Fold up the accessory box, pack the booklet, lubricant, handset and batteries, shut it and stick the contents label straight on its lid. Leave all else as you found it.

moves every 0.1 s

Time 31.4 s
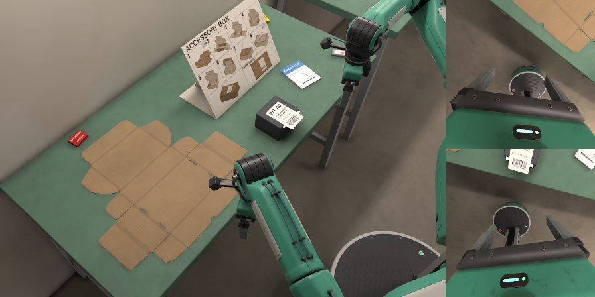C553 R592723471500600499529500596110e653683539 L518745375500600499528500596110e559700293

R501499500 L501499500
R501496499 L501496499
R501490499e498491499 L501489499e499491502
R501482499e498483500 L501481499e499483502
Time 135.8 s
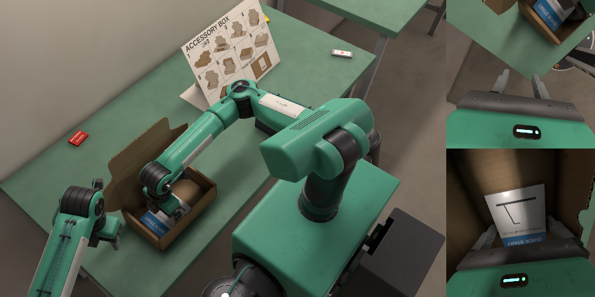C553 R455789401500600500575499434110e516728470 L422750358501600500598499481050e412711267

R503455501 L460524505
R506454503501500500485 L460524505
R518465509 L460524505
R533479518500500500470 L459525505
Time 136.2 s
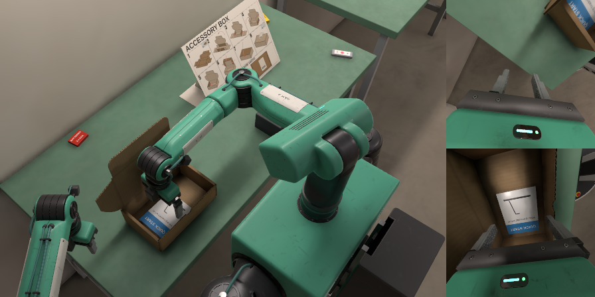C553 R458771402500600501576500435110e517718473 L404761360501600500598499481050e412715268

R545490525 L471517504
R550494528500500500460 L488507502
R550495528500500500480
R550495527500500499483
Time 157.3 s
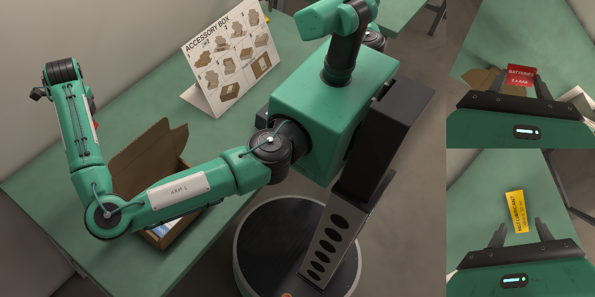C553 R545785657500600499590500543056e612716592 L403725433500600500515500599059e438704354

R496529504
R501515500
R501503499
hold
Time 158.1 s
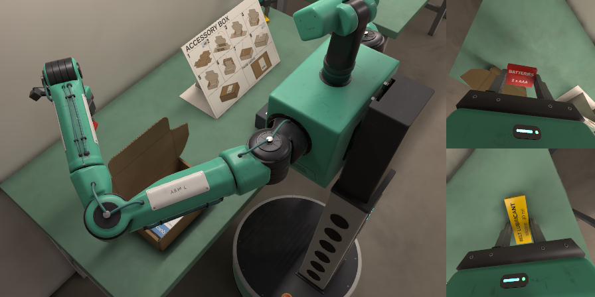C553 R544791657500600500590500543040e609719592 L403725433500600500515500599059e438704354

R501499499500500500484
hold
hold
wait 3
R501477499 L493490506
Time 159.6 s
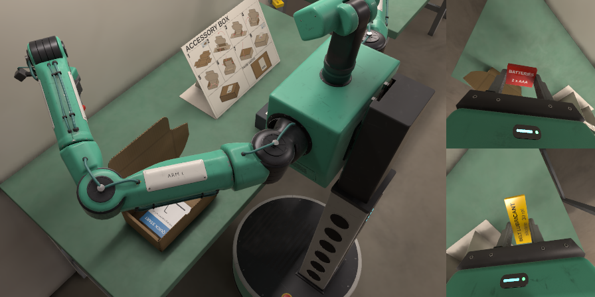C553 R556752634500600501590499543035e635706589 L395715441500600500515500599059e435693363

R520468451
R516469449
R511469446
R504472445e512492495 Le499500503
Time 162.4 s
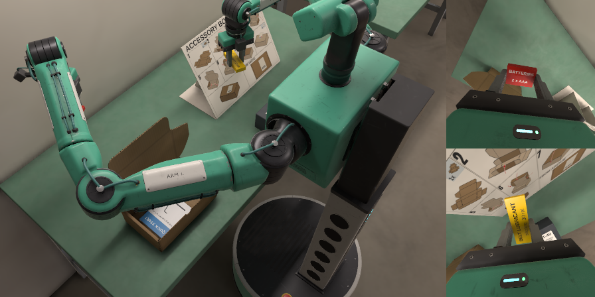C553 R510740523501600500590500543035e576698588 L395715440500600500515500599059e435693363

R503500502
hold
hold
hold
B498502500
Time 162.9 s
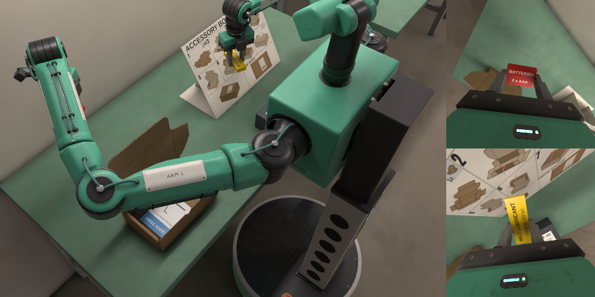C553 R511741524501600500590500543035e576698588 L395715440500600500515500599059e435693363

B492506500
B483513499
B474521499
R502497496501500501500 B467527498
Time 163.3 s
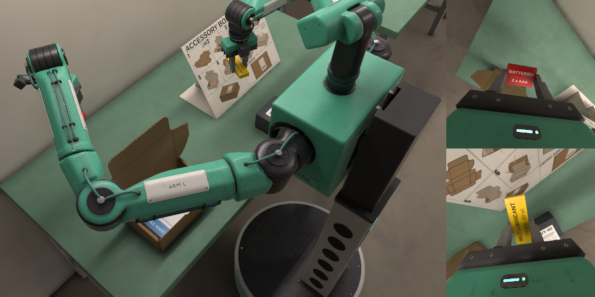C553 R514741514500600500591500542035e579698580 L398715431500600499516501599059e437693355

B460532498
B455537498
B451540498
B449541498
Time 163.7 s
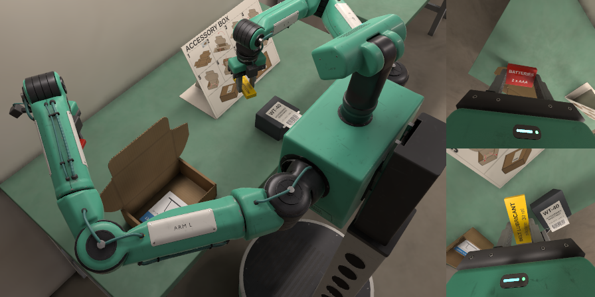C553 R519741489500600500591500542035e584698556 L403715407500600500516500599059e441693332

B448541498
B450541498
B452539498
B457535498
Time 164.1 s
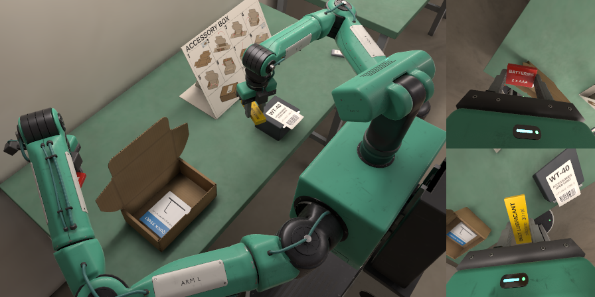C553 R524740465500600500591500541035e591698528 L407715383500600500517500599059e446693306

B462530498
B469525499
B477519499
B486511500
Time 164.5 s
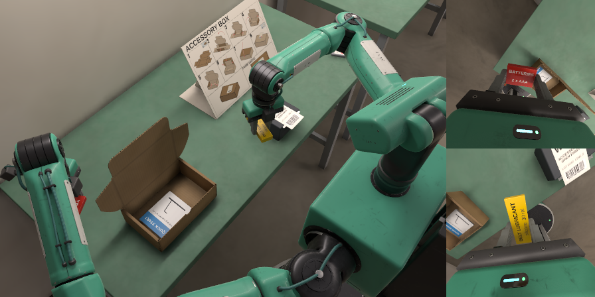C553 R528740447500600501591500541035e595698511 L411715366500600500517500599059e449693290

hold
hold
hold
hold
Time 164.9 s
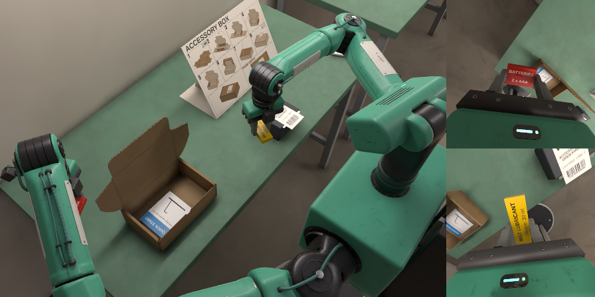C553 R528741447500600500591500541035e596698509 L411716366500600499517501599059e449693288

hold
R479508488500495500500 L502498498
R456518479500490500500
R446522475500488500500
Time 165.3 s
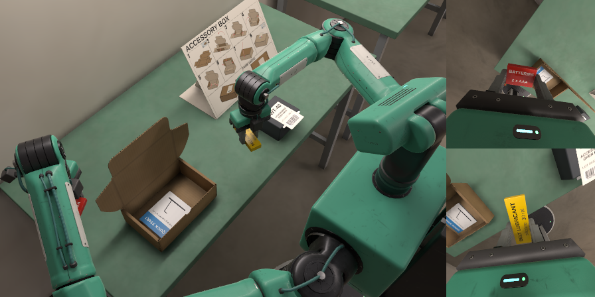C553 R516746441501600500587500549035e585700506 L411715365500600500517500599059e450693287

R446521474500488501500
R448521474500488501500
R448520473500488501500
R448521474500488501500
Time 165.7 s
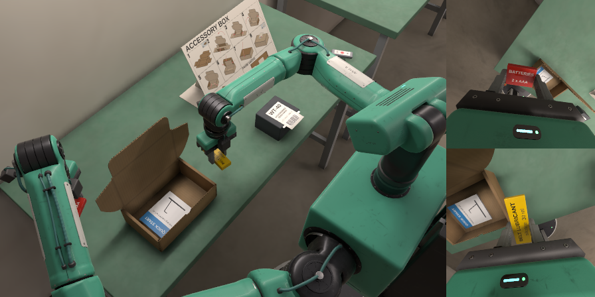C553 R493755430501600500577499564035e564705493 L411715365500600500517500599059e450693287

R448521475501489501500
R449522475500489502500
R454525477500489501500
R471533486500493501500
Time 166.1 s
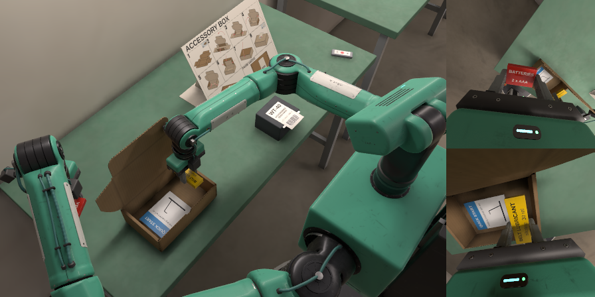C553 R472766420501600500566499575035e547710477 L411716365500600500517500599059e450693287

R489542495
R499546501
R502543501500500501500
R501531500
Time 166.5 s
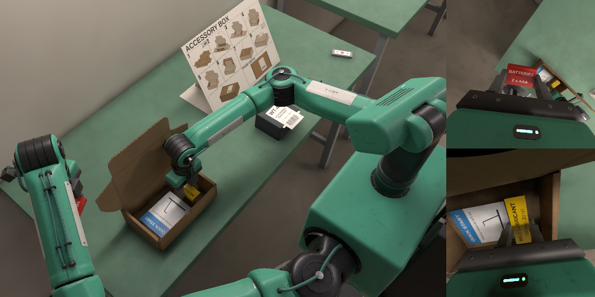C553 R471785420500600500565500576035e546719474 L411715366500600500517500599059e450693288

R501518500
R501508500
R502502500
hold
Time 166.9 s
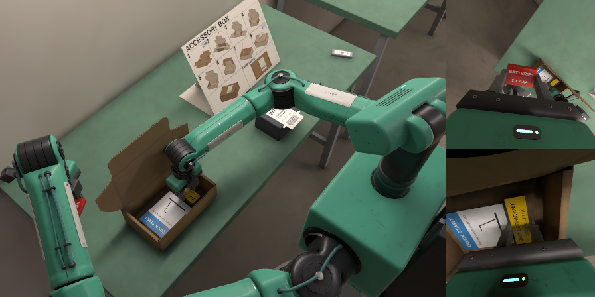C553 R470788420500600500565500576035e546722473 L411715365500600500517500599059e450693287

hold
hold
R502501501500500500512
hold
hold
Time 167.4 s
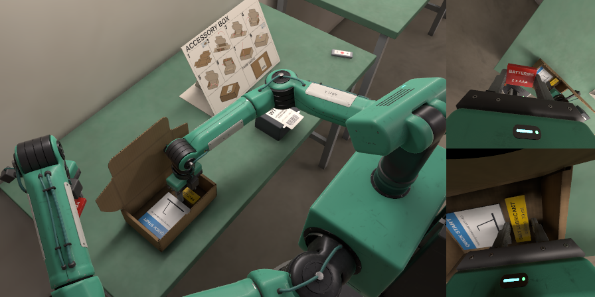C553 R470788420499600499566501576047e546722473 L411715365500600500517500599059e450693287

hold
R501488500
R502467500
R506453503501501500505
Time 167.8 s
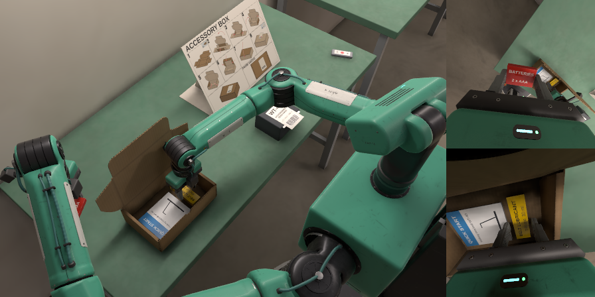C553 R470785420500600500565501576047e546719474 L411716365500600500517500599059e450693288

R514454508501504500500
R526465517500510500518
R540476527499516500500
R548487535499519500500
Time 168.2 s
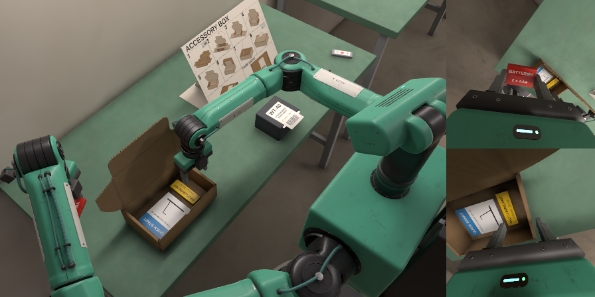C553 R481767426499600500575501566066e554711484 L411715365500600500517500599059e450693288

R550492540500520500500
R548496541500521499500
R547497542500521499500
R546498543500521499500
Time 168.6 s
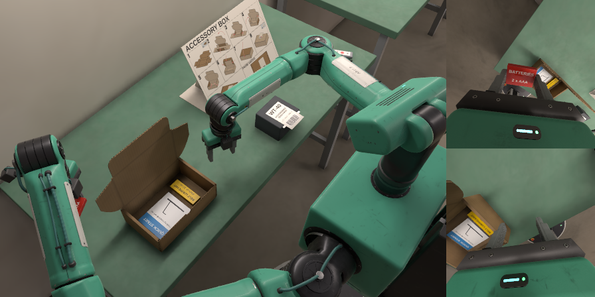C553 R499765442499600500590501543066e575710500 L411715365500600500517500599059e450693287

R546498545500521499500
R545499546499521500500
R543499546499521500500
R543499547500521499500
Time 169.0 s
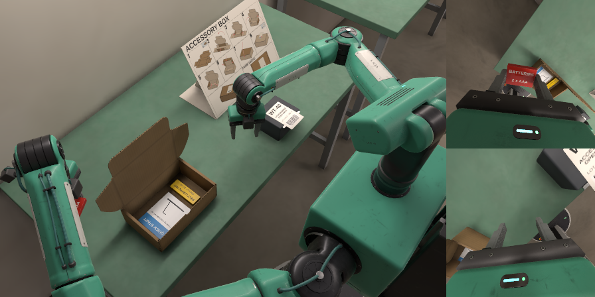C553 R518764461499600500599501513066e600710511 L411715365500600500517500599059e450693287

R542499547500521499500
R541499548500521500500e557495507
R541499548500521500500
R540500548500520500500
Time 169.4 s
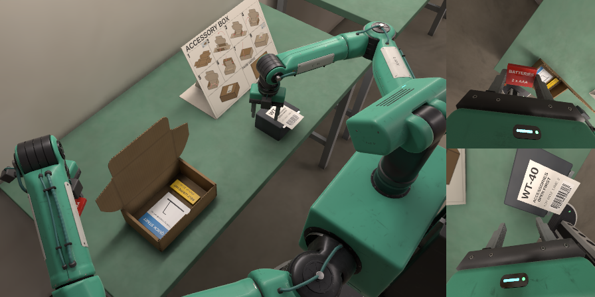C553 R538764484499600500598501478066e626709514 L411715365500600500517500599059e450693287

R540500549500520500500
R540501549500521500500
R540501548500521499500
R539502548500521499500e539496491
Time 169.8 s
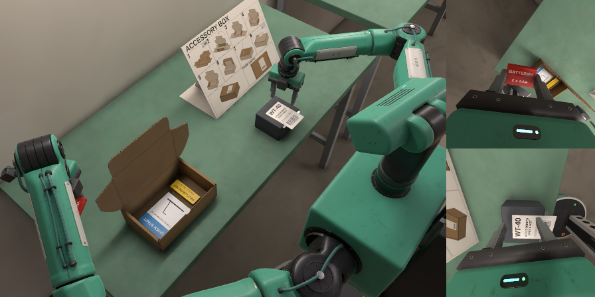C553 R555764505499600499586500449066e648709511 L411715365500600500517500599059e450693288

R539502548501521500500
R539503548501520500500
R539503547500520500500
R539503548500521500500
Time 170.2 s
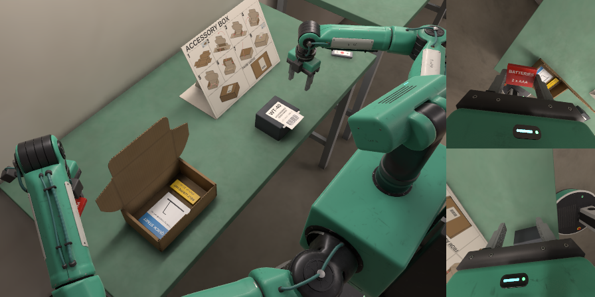C553 R572766526499600500566500425066e663707506 L411715365500600500517500599059e450692287

R540504548501521500500
R540504547501520500500
R540504547500520500500
R540505546500521500500
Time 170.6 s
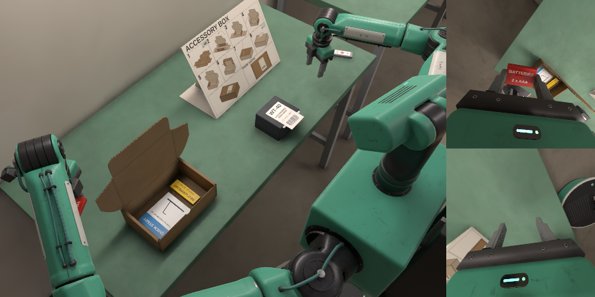C553 R589768547499600500540500408066e671707503 L412715366500600500517500599059e450692287

R540505546501521500500
R541506545501520500500
R541506545500520500500
R541506545500521500500
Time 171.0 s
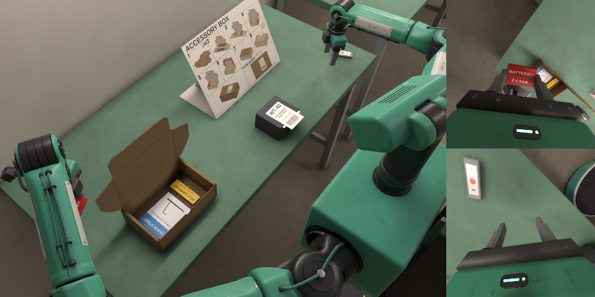C553 R607771567499600499510499401066e673707501 L412715366500600500517500599059e450692287

R541507544501521499500
R540507543501520499500
R540507542501520500500e482502510
R531505532501515500500
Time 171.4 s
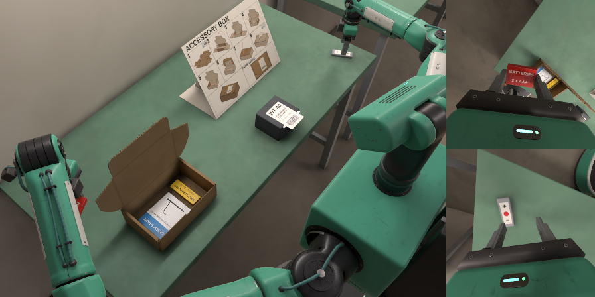C553 R623774584500600499483499402066e668708504 L412715366500600500517500599059e450692287

R515500517501508500500
R504499504
hold
hold
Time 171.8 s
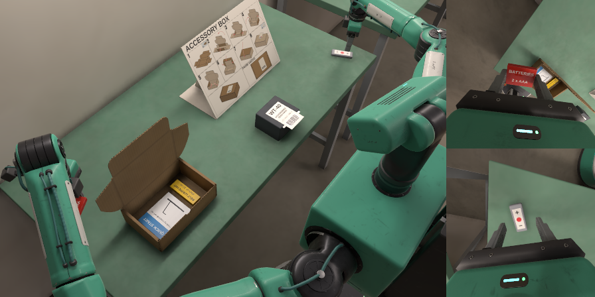C553 R630775590499600500472500404066e666708505 L412715366500600500517500599059e450693287

hold
hold
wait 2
R498498498
R498498497
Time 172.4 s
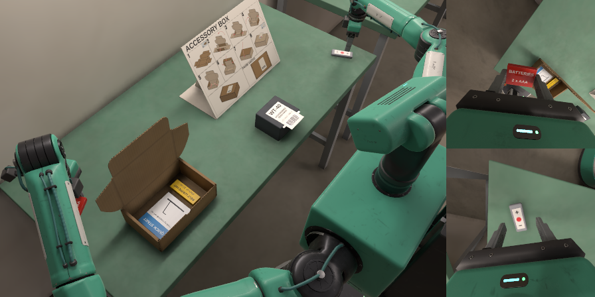C553 R629775590500600500472500404066e666708505 L412715366500600500517500599059e450693287

hold
hold
R499502500500500500497
R494518504500498500500
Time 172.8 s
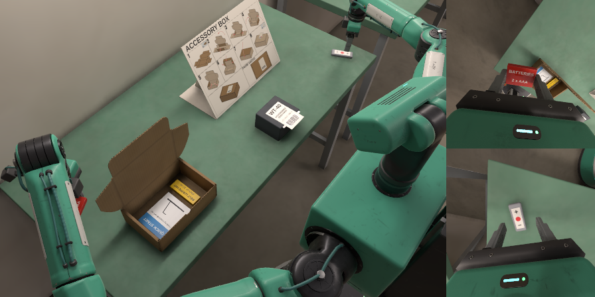C553 R629775590500600500472500404063e666709505 L412715366500600500517500599059e450693287

R490534507500496500493
R492537505
R497528502
R501514499
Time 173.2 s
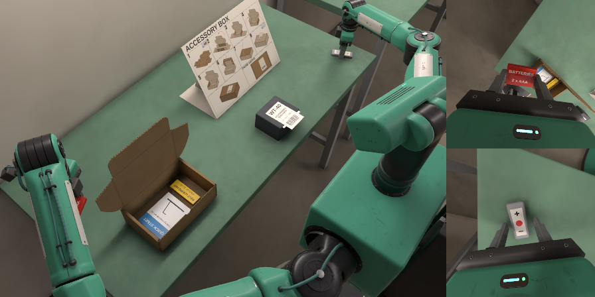C553 R626790593500600500475500403056e659714508 L411715366500600500517500599059e450693288

R500503498501499500500
hold
R500499499500500500484
hold
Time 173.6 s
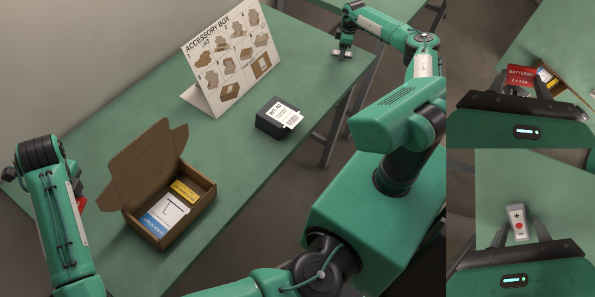C553 R626791593500600500476500403053e658714508 L412715366500600500517500599059e450693287

hold
hold
R500499499500500500484
hold
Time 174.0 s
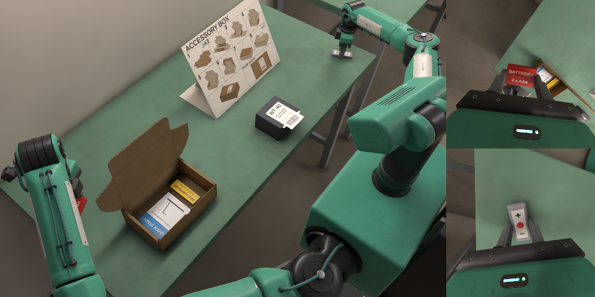C553 R626791593500600500476500403035e658714508 L412715366500600500517500599059e450693287

hold
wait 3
R501476499
R500454497
R495450489500497500500
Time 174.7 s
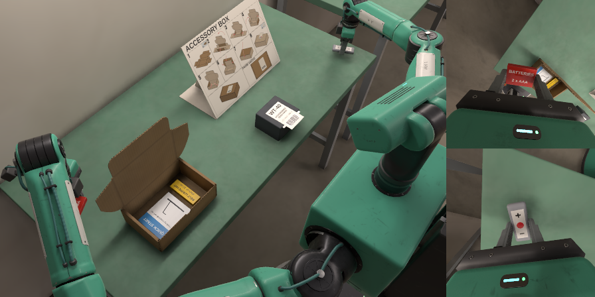C553 R626782593500600500476500403035e661711507 L411715366500600500517500599059e450693287

R487457480500493500500
R476468468500488500500
R468478458500484500500
R464486451500481500500
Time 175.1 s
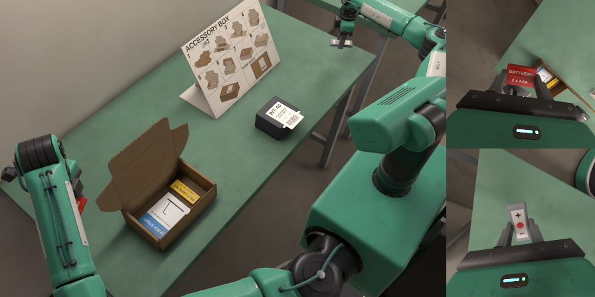C553 R616767580500600501493501400035e670707503 L412715366500600500517500599059e450693287

R464492449499481500500
R464496448499481500500
R463498448499481500500
R463498447499480500500
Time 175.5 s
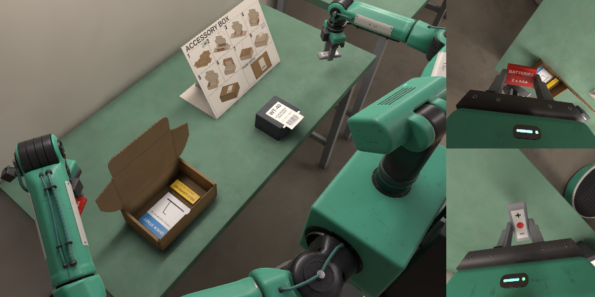C553 R602765561500600501518501402035e674706501 L412715366500600500517500599059e450693288

R464497448499480500500e495498504
R463496448499480500500e490497506
R463496448499481501500
R463497448499481500500
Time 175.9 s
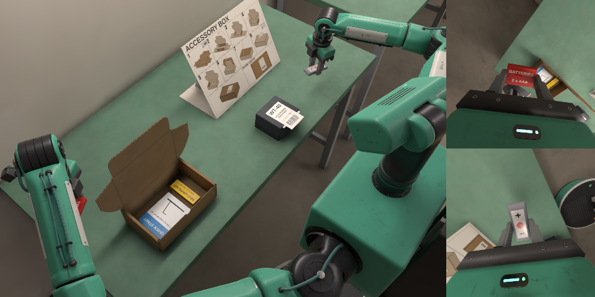C553 R584764537500600501548501412035e671706503 L411715366500600500517500599059e450693288

R463498448499480500500
R462497449500481500500
R462497450500481500500
R462497450499481500500e465501513
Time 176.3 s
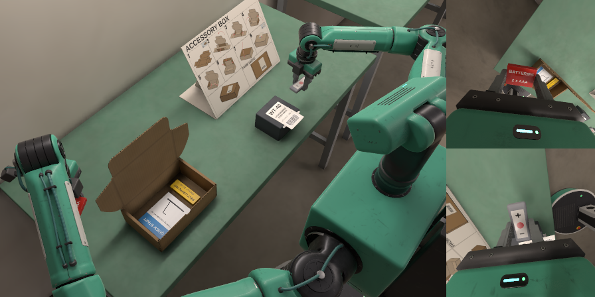C553 R568763515500600501571501430035e660707507 L411715366500600500517500599059e450693288

R462497450499481500500e459499513
R462497451500481500500e455500512
R461498450500480500500e452503511
R461497451500481501500e449501508
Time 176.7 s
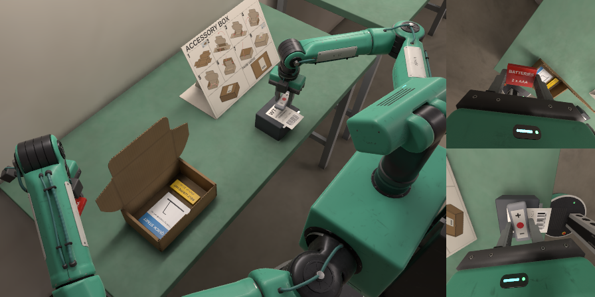C553 R553762497500600501587500450035e641707513 L411715365500600500517500599059e450693288

R461498452500481500500
R460497453500481500500
R460499453499481500500
R460499453499481501500
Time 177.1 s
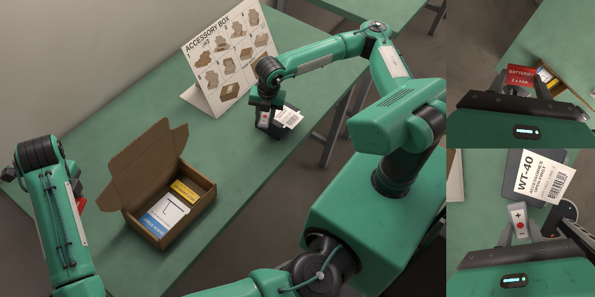C553 R533762474500600500598500480035e616708514 L411715365500600500517500599059e450693288

R459499453500481501500
R459499455500481500500
R458499456500481500500e440499481
R457500456500480501500e442499477
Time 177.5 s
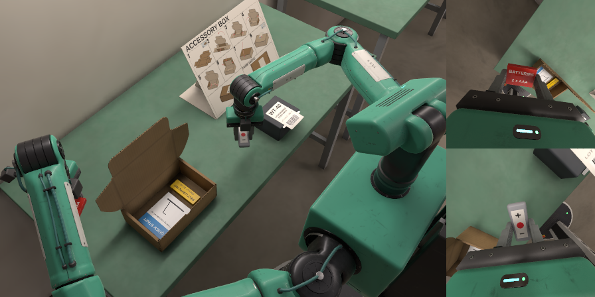C553 R514762455501600500600499509035e590709507 L411715365500600500517500599059e450693287

R457500456500481501500e442499472
R457501457500481501500
R455500458500481501500
R455500459500481501500
